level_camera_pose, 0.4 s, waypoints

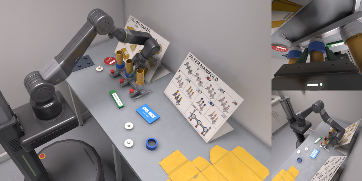R -33 993 1142, -60 79 -10, 17 0 -99, 59. Base. Camera 1087, 0 71 70, 100 0 0
R492748535440579490517500401059 B500500500

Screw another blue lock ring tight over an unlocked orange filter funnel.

R492748535439579497504500400050
